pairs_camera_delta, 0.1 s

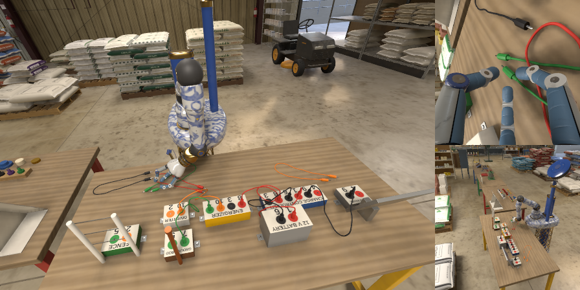R -269 174 921, -74 63 23, 63 53 57, 29, tips 0 -22 147, 19 11 146, -20 12 147. Base. Camera 714, -6 -80 -60

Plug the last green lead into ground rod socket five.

position x=-5 y=+5 z=-1 rotation rx=-0.1 ry=+0.7 rz=-0.1 grip=+1 thumb thumb_x=+0 thumb_y=+0 thumb_z=+0 index index_x=+0 index_y=+0 index_z=+0 middle middle_x=+0 middle_y=+0 middle_z=+0
